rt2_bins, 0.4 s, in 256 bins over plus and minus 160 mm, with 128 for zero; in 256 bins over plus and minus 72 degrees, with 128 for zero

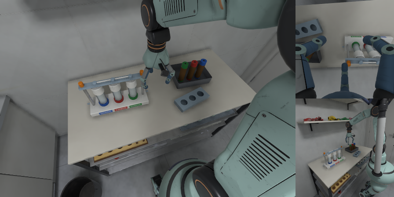R 392 33 340, 0 -1 -100, 55 84 -1, 90, tips 0 -53 146, 46 26 146, -46 26 147. Base. Head -19 55. Camera 38 186 747, 54 -19 -82, -33 -95 0

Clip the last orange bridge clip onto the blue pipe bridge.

1 128 128 128 128 128 128 94 128 128 128 128 128 128 128 128 128 128 128 128 128 128
